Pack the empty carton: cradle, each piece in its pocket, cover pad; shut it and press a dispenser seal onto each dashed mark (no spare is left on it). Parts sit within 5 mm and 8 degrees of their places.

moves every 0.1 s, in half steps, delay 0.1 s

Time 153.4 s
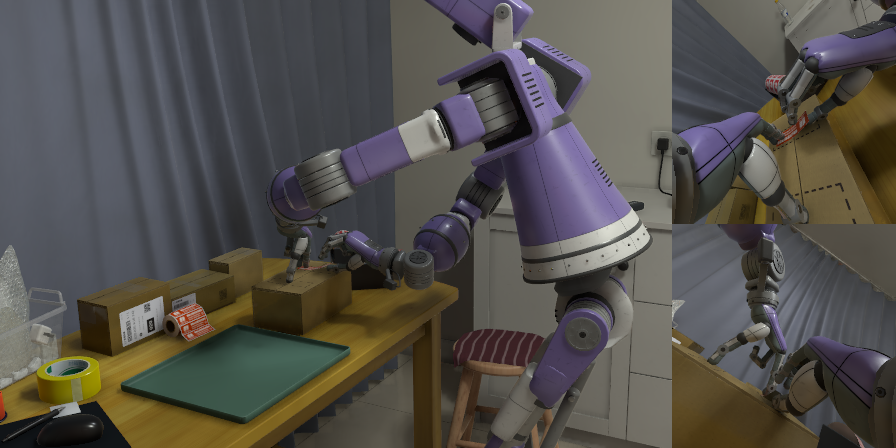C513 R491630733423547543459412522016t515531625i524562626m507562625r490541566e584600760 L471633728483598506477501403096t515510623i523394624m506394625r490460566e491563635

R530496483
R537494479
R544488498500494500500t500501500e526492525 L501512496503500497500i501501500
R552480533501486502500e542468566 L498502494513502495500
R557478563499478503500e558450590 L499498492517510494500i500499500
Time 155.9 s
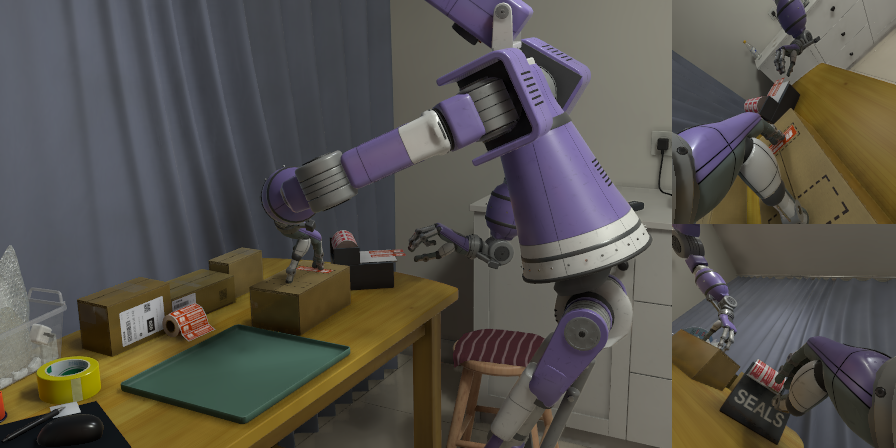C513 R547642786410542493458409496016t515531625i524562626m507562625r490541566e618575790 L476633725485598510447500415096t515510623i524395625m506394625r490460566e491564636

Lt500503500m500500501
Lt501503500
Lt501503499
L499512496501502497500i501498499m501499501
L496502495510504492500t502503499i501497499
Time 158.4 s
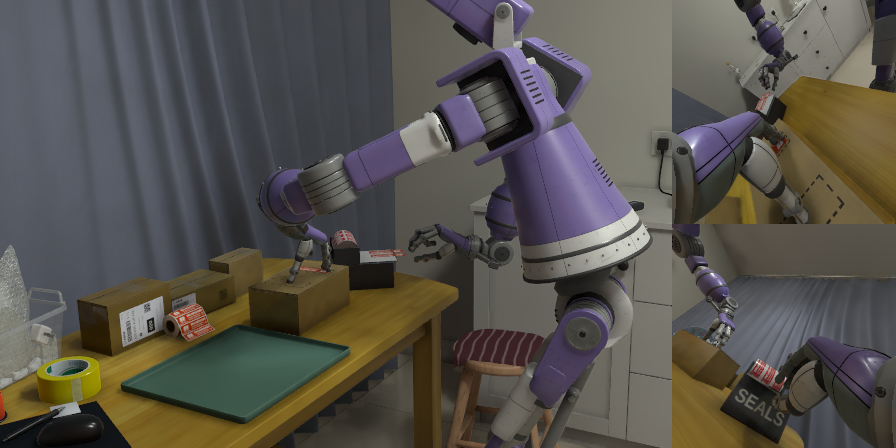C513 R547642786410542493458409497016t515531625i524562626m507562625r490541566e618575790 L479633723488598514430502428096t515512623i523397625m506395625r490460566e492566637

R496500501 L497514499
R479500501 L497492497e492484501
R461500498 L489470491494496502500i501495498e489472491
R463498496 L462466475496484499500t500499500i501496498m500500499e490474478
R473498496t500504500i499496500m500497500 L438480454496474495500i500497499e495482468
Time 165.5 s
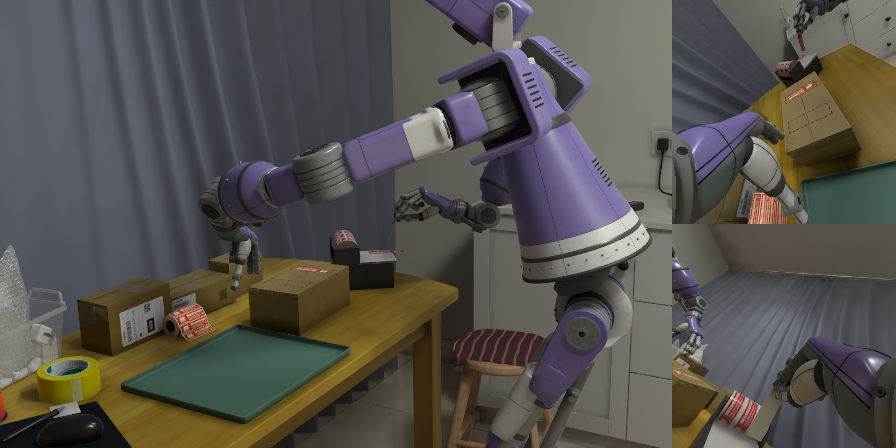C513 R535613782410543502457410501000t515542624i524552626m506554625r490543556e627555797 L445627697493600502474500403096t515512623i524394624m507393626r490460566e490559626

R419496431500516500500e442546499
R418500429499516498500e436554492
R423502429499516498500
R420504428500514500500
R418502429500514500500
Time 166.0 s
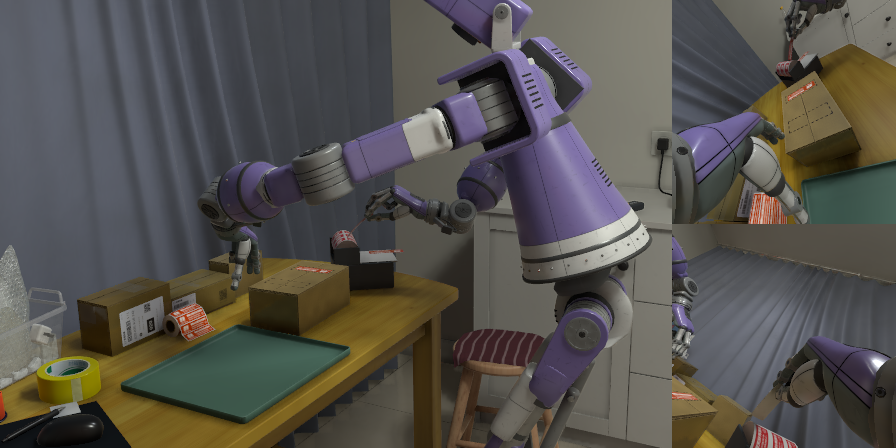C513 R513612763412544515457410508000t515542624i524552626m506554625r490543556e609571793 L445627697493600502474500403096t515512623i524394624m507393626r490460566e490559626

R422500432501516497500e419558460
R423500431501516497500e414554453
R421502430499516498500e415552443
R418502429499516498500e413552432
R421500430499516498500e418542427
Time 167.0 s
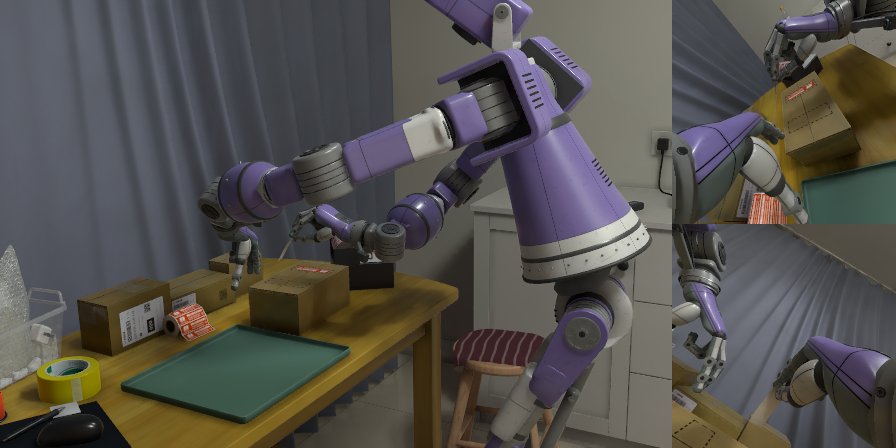C513 R469613726421547540459411521000t515542624i524552626m506554625r490543556e564593753 L445627697493600502474500403096t515512623i524394624m507393626r490460566e490559626

R456516452499508498500e460502421
R483522468500504500500
R507528483
R518524490
R523524488
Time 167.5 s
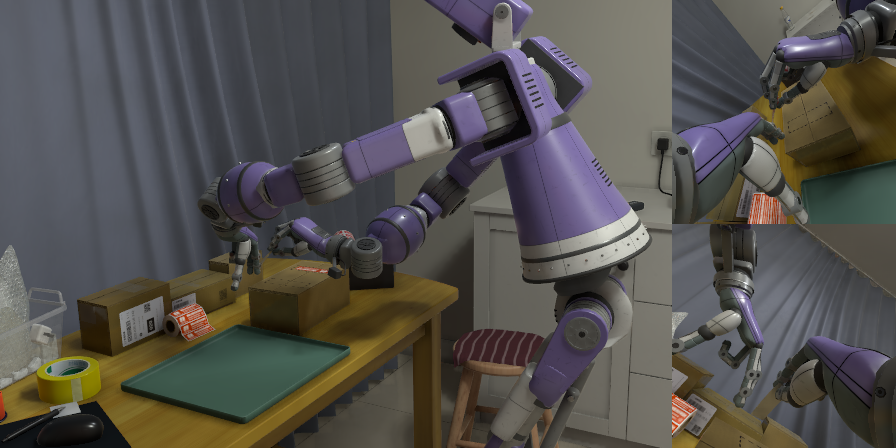C513 R462618716424547544460412524000t515542624i524552626m506554625r490543556e560595740 L445627697493600502474500403096t515512623i524394624m507393626r490460566e490559626

R525520485500500500500
R525520485
R525520485
R525520487
R523520486
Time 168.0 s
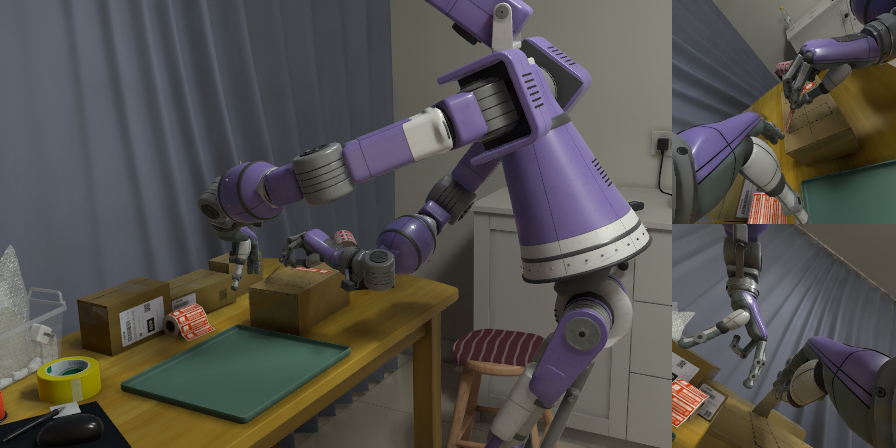C513 R469624712424547544459412524000t515542624i524552626m506554625r490543556e564598738 L445627697493600502474500403096t515512623i524394624m507393626r490460566e490559626

R521520487e506506492
R513512494
R504504499
hold
hold
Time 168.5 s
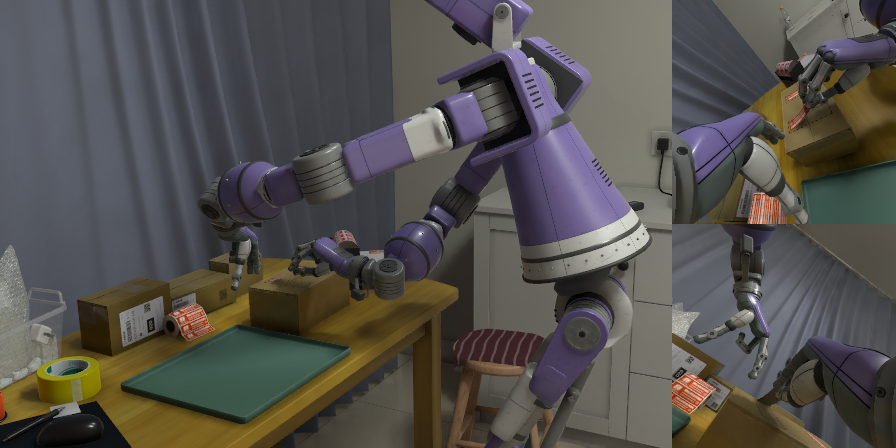C513 R473627710424547544459412524000t515542624i524552626m506554625r490543556e565599737 L445627697493600502474500403096t515512623i524394624m507393626r490460566e490559626

hold
hold
R502500499
hold
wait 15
R501500497500502500500 L511504507501502504500
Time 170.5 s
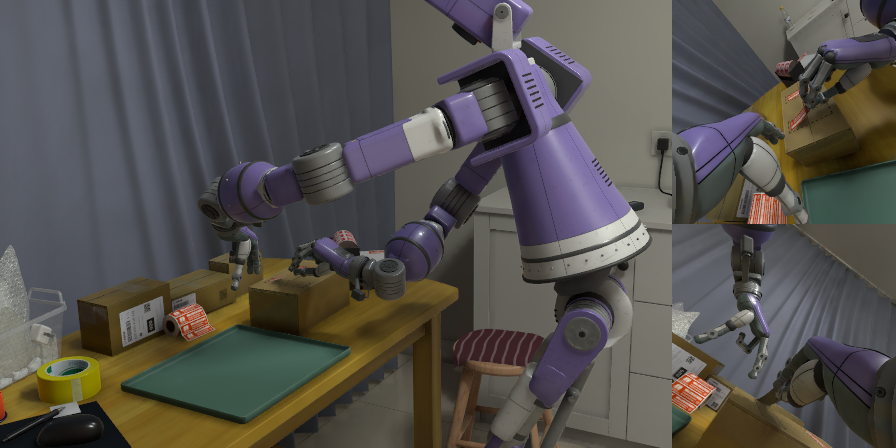C513 R473627710424547544459412524000t515542624i524552626m506554625r490543556e565599737 L445627697493600502474500403096t515512623i524394624m507393626r490460566e490559626

R503502497 L521508512502504506500
R505506496 L525510512502504506500
R505512496 L526510514502504506500
R505512496 L526510514502504506500
R504510499 L525508512503504508500
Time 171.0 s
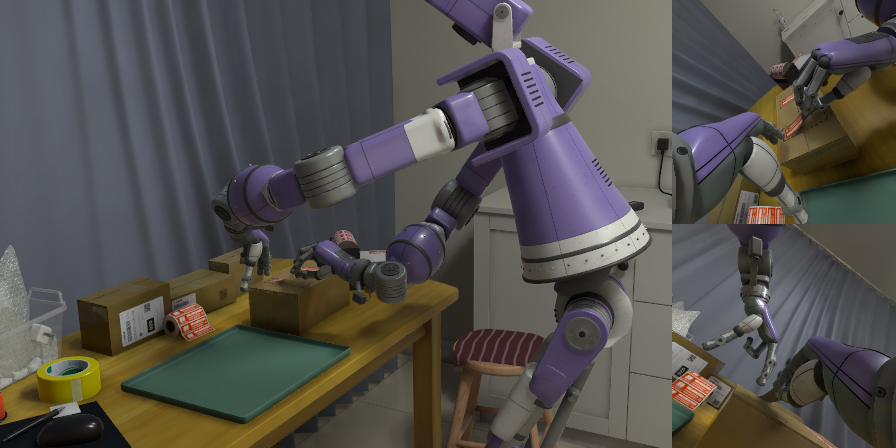C513 R474629709424547545460412524000t515542624i524552626m506554625r490543556e565600735 L450629700488599504471500404096t515512623i524394624m507393626r490460566e491560623

R502508499 L525508512503504508500
L524510513502504506500
R500500500 L513518508
L505526502
L500524500
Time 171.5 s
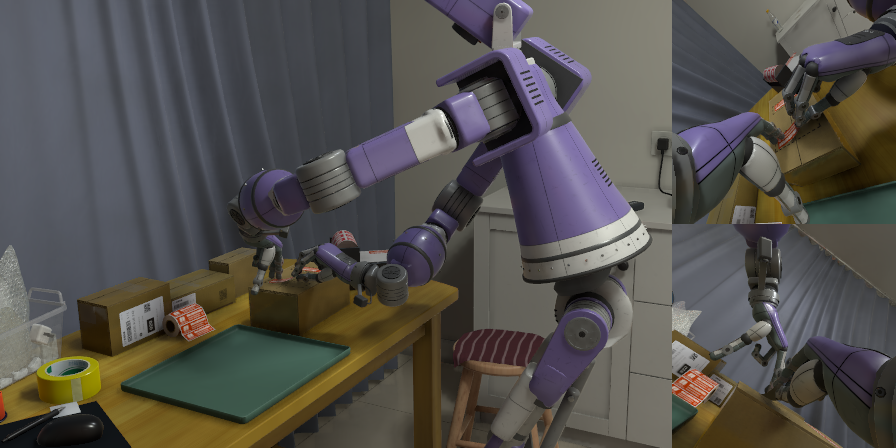C513 R474630709424547545460412524000t515542624i524552626m506554625r490543556e566600735 L455633704484598506468501405096t515512623i524394624m507394625r490460566e492562622

Rt500512495m500495498 L499520498
L499520498m499500500
hold
Li500501501m499501501
hold
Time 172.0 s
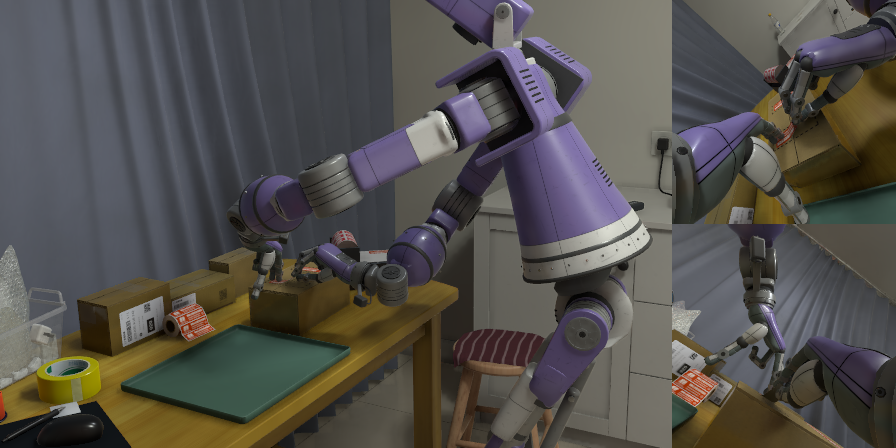C513 R474630709424547545460412524000t514542624i524552626m507553625r490543556e566600734 L455634703484598509468503405096t515512623i524393624m507393624r490460566e493564621

hold
Rt501509497i498493497m500497498 Li500501500
Rt500503499i499498499m500499499 Li500501500m499501502
Rt500499500i500501500m500501500
Rt500499500i500501500m500501500
Rt500498500i500502500m500502500 Li501499499
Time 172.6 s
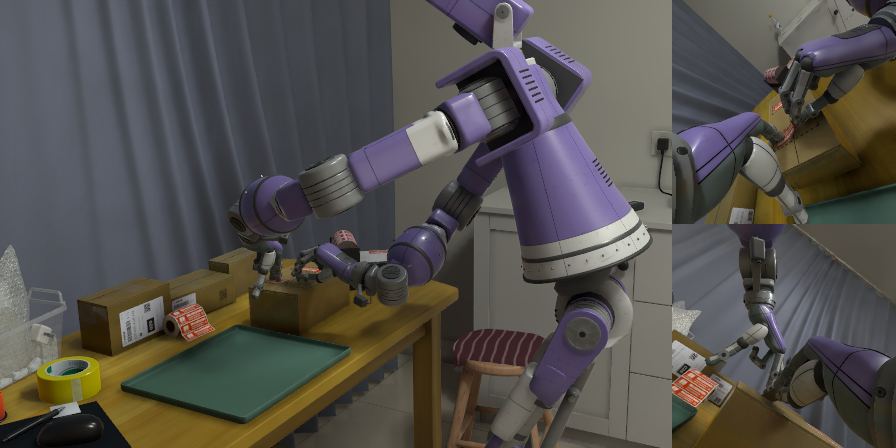C513 R474630709424547545460412524000t514541624i523553626m507554625r490543556e566600734 L455634704484598509468504405096t515512623i523396625m506394625r490460566e493564621

Rt500498500i500503500m500503500 Li501498499
Rt500494500i500507500m500506500r500499501
Rt501491500i500507500m500506501r500498505 Li501497499m499499501
Rt501491500r500497507
Rt501494499m500502500r500498506 Li501497499
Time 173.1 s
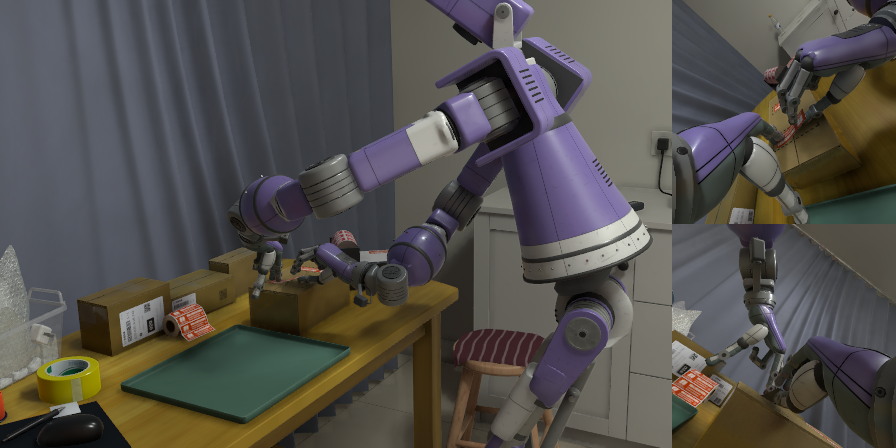C513 R474630709424547545460412524013t514532625i523560625m507561625r490542559e566600735 L455634704484598509468504405096t515513623i524395625m506394625r490460566e493564621

Rr500499505
hold
hold
Rt501498501
Rt501499501
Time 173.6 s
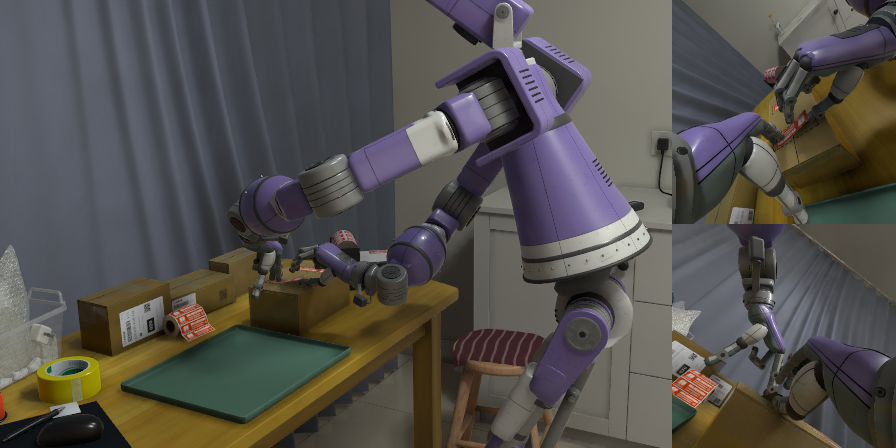C513 R474630709424547545460412524017t515530623i523562626m507562625r490540565e566600735 L455634704484598509468504405096t515513623i524394624m507393625r490460566e493564621

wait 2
Rt500500501
Lm499501502
R497502503 Li501500500
hold
R497502503 Li500501500m499502501
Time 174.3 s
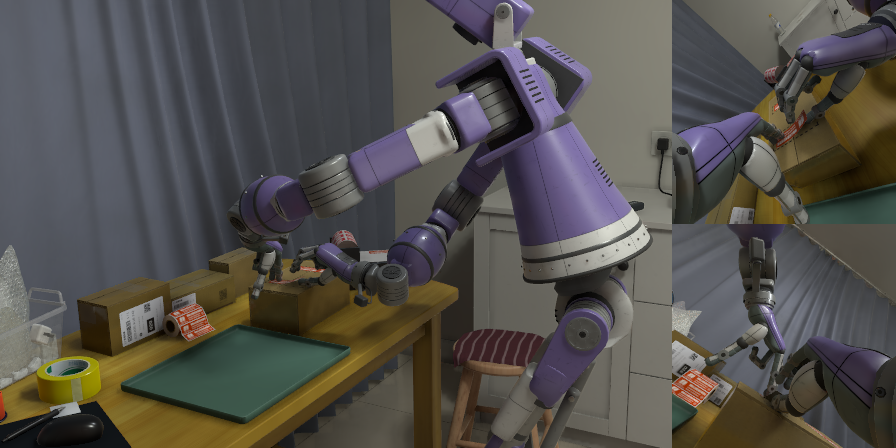C513 R474630709424547545460412524016t515531625i523562626m507562625r490540566e566600735 L455634704484598509468504405096t515513623i524394624m506393626r490460566e493564621

hold
hold
Rt499500500
R501502497 Li501498499
R507502496
R516500490 Li501497499
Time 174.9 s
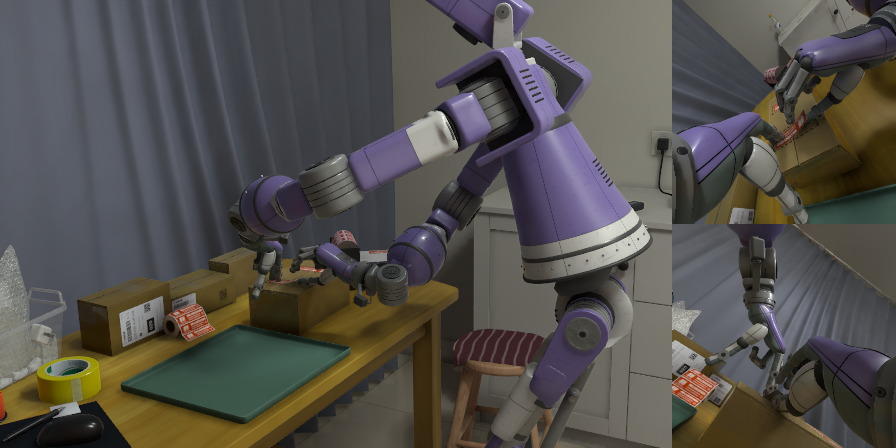C513 R475630709424547545460412524015t515532625i523562626m507562625r490540566e566600735 L455634704484598509468504405096t515513623i523396625m506394625r490460566e493564621

R521498487
R528496484
R537496479e513508502
R539492491t500495500i500505500m500505500e515506514 L499508498
R538486519t500490500i500511500m500511500e521504537 L499492498
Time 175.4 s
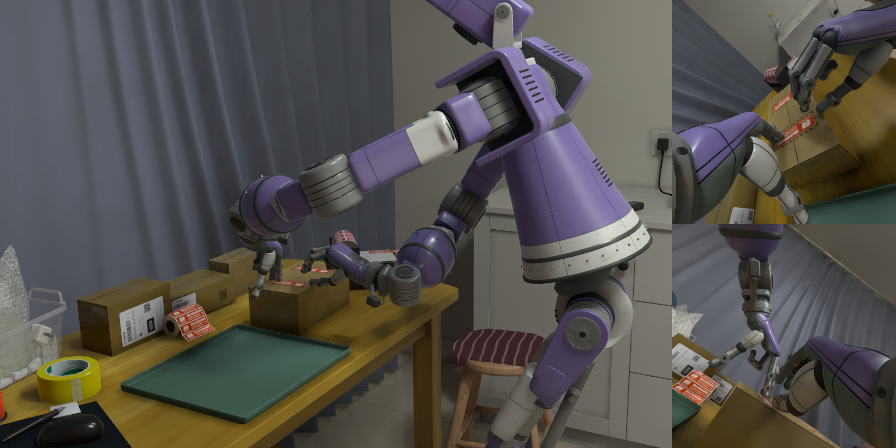C513 R482629705424547545460412524015t515531625i523562626m507562625r490540566e569602735 L455634704484598509468504405096t515513623i524394624m506393625r490460566e493564621

R537486540t500485500i500515500m500516501e525500553 L505482496m500503501
R538484544t500486500i500514500m500514501e525498555 L514480493m501501500
R538482542m499508500e526496552 L521490487i499500500
R538484544e528494552 L525502485m501499499
R536484545e530492549 L518514490m500499499
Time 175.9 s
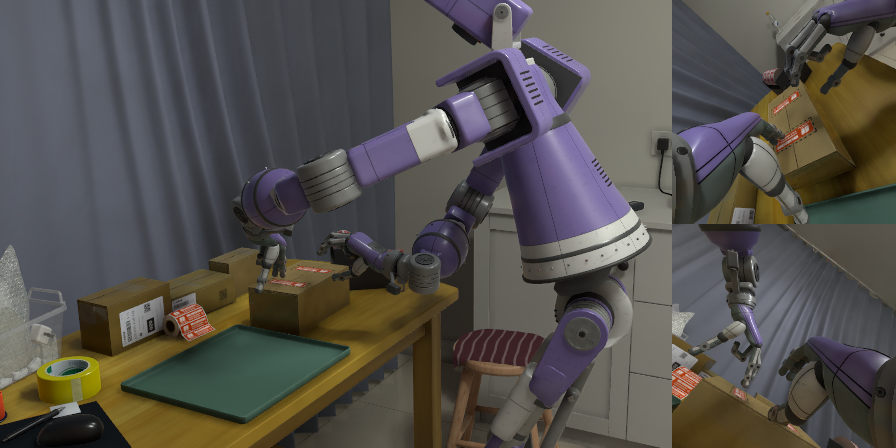C513 R494624715424547545459412524051t515514625i523580626m506580626r490540566e578602751 L459630701483598506468500405096t515513623i524394624m506395626r490460566e493560616

R538484542e531490547 L509526495
R530490532e522492535 L502526499
R513496514 L500522500
R501500504 L501522497i501500500
L501522496
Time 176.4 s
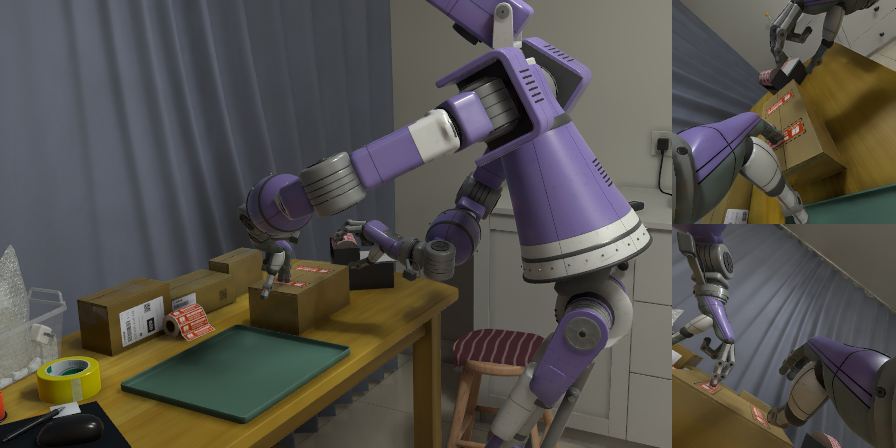C513 R501621722424547545460412524052t515513625i523580626m506580625r490540566e582600759 L460634701484598508468502405096t515513623i523394624m506394624r490460566e494562616

hold
Lm501500502
L501508497492500501500
L501490497
L507484496e494478494
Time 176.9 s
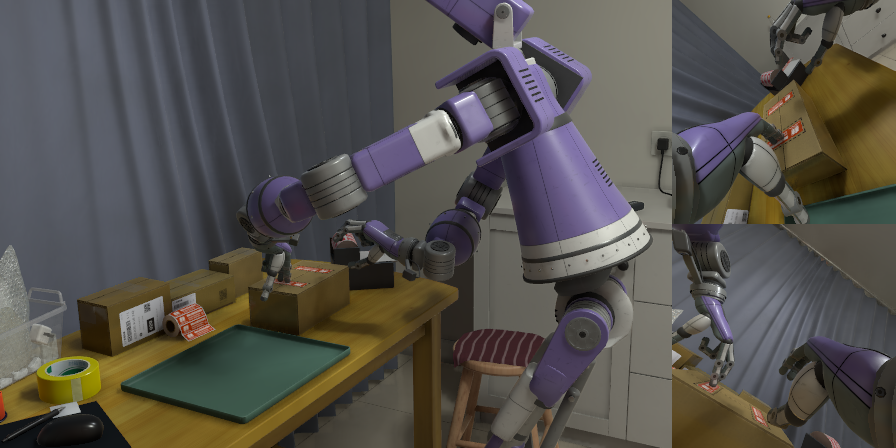C513 R501622722424547545460412524052t515513625i523580626m506580625r490540566e582600759 L461634700484598508469503405096t515513623i523394624m506393625r490460566e494562615

L518486490e497480486
L521502488
L510518492
L502526499m500500499
L500522500
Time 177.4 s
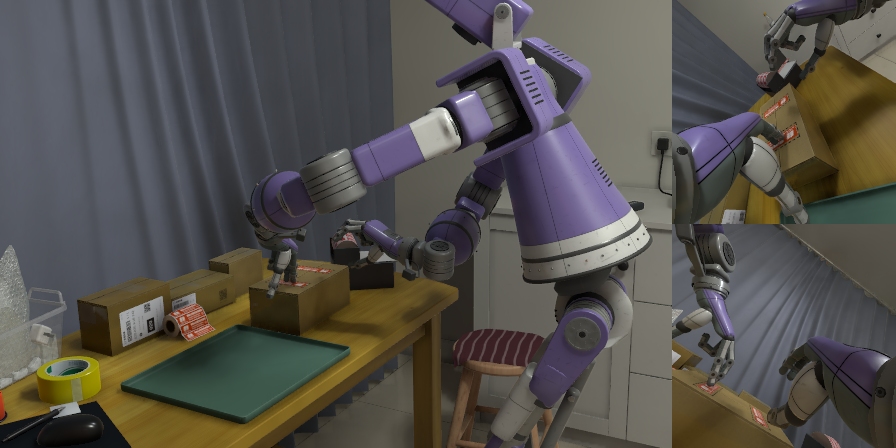C513 R501621722424547545460412524052t515513625i523580626m506580625r490540566e582600759 L464633698483598506469501405096t515513623i524395625m507393626r490460566e494561613

L501524497m499500500
hold
Li500499500
Lm500501502
L500510500
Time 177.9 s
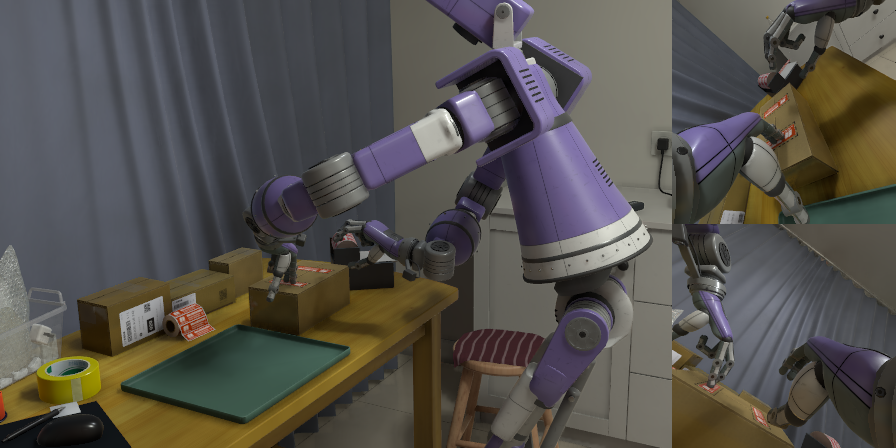C513 R501621722424547545460412524052t515513625i523580626m506580625r490540566e582600759 L464634698484598509468503405096t515513623i523394624m506393624r490460566e495562613

L500492500
L505480496
L514478493
L523490486
L525504485m500500499
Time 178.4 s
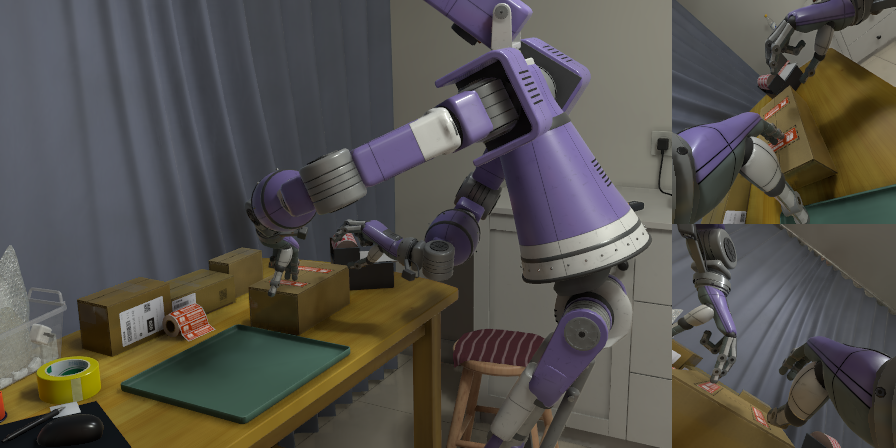C513 R501621723424547545460412524052t515513625i523580626m506580625r490540566e582600759 L465631698484598506468501405096t515513623i524394624m506394626r490460566e494559611

L519514487
L509522495
L502526499
L500522500e498504507
L499522498
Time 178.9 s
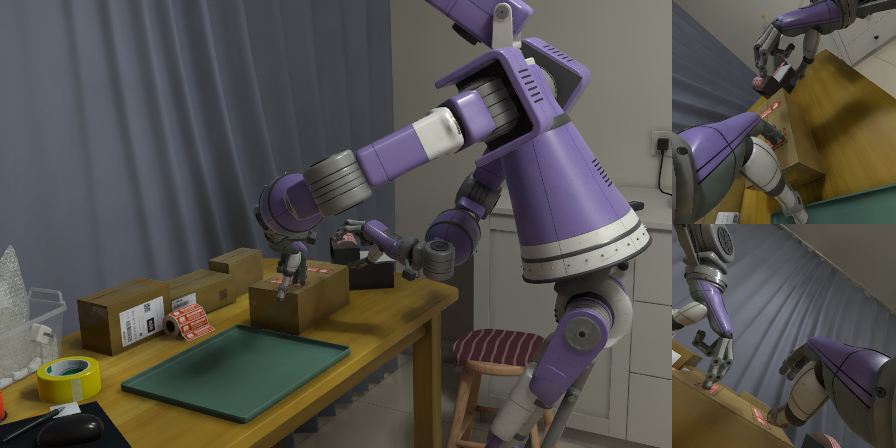C513 R501621722424547545460412524052t515513625i523580626m506580625r490540566e582600759 L469634696483598507469501405096t515513623i524394624m506394624r490460566e496560608

hold
L499520498m501499502
Li501501500
hold
Lm501500502
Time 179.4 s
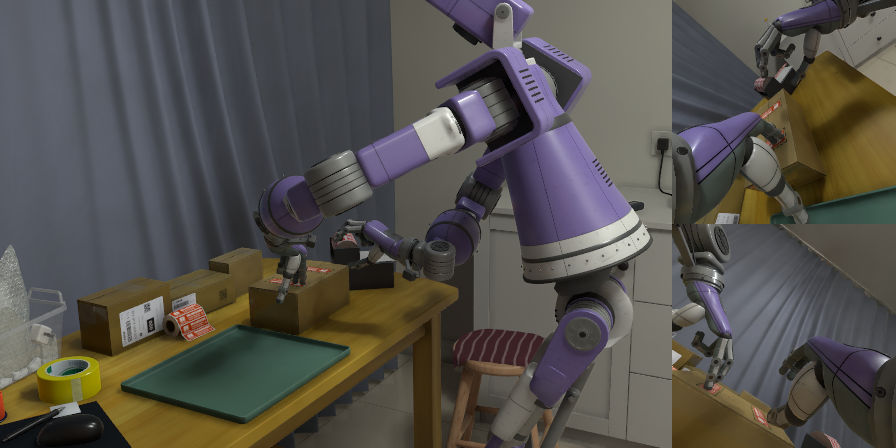C513 R501621722424547545460412524052t515513625i523580626m506580625r490540566e582600759 L469634696484598509468504405096t515513623i524393624m506393624r490460566e496560608

Li500502501
hold
Lm501500502
R506494506t500495500i500505500m500506500 L501504497i500503500
R520482516t500489500i500511500m500511500 L501478496
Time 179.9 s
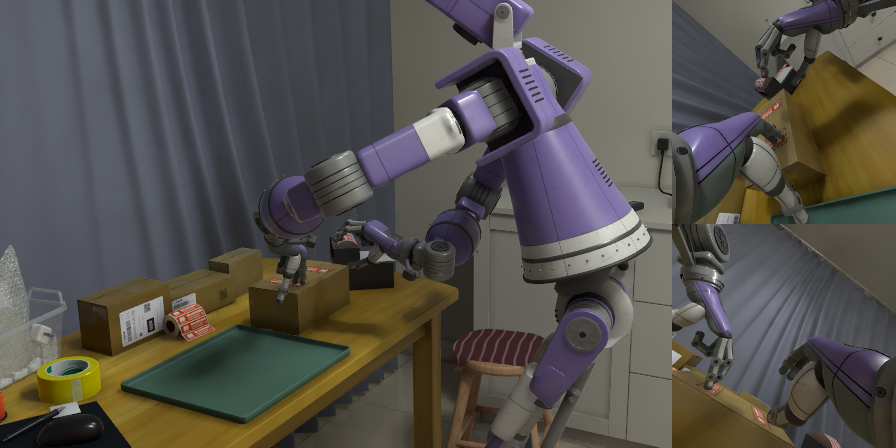C513 R501621722424547545460412524052t515513625i523581626m506580625r490540566e583600759 L469634696484598509469504405096t515513623i524394624m506393625r490460566e496560608

R529474522t500484500i500515500m500516500 L493456486i500502500
R532472521t500483499i500517500m500517500e538496523 L479442469i500498500
R532474521t501485498m500515500e543498521 L472444455m499500499
R532474521i500508498 L469448447
R522482516 L469450447m499500499
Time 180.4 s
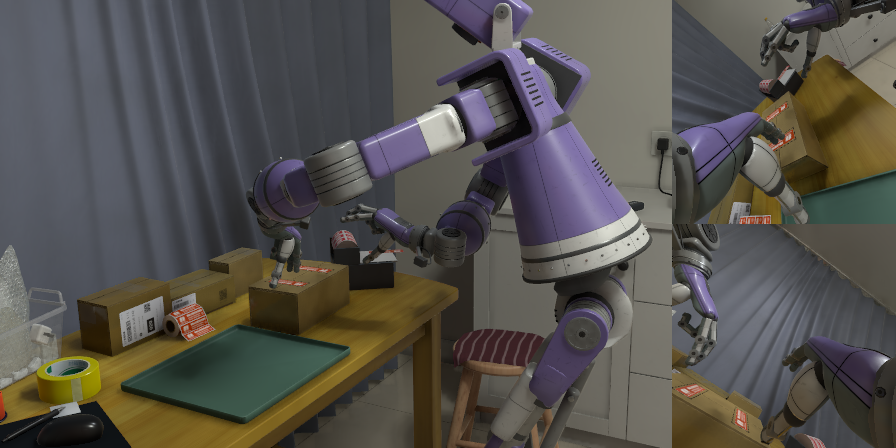C513 R509614728424547545459412524096t515490624i524602625m506604626r490540566e592598767 L465622688483598506468500405096t515513623i524394624m507393626r490460566e497553601

R511494507 L471454453
R503500501 L478466465
L487482479
L495494491
hold
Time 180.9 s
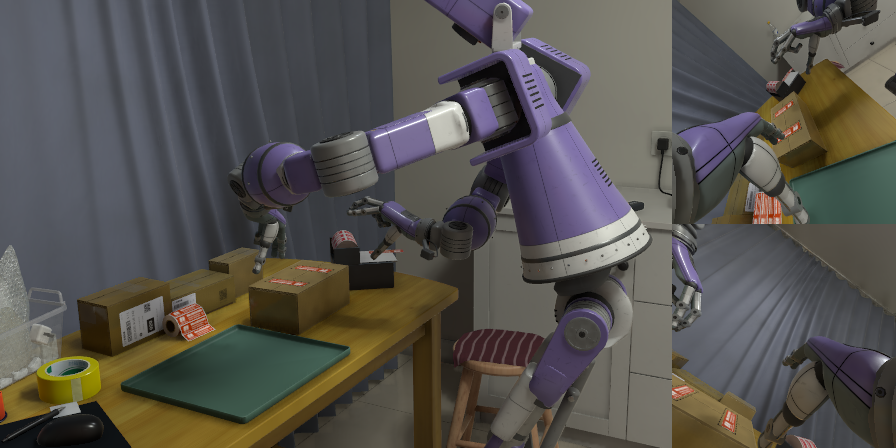C513 R511613729424547545460412524096t515488623i523601626m506606626r490540566e593598768 L459612678483598506468500405096t515513623i524394624m506393625r490460566e499549596

hold
hold
hold
R502500499
L500502500
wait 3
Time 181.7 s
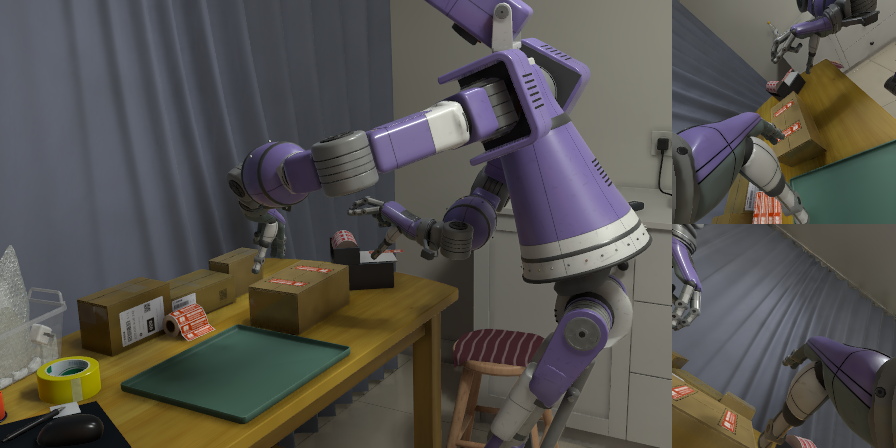C513 R511612729424547545460412524096t515488623i523601626m506606626r490540566e593598768 L459612678484598506468500405096t515513623i524394624m506393625r490460566e499549596

hold
hold
hold
hold
hold
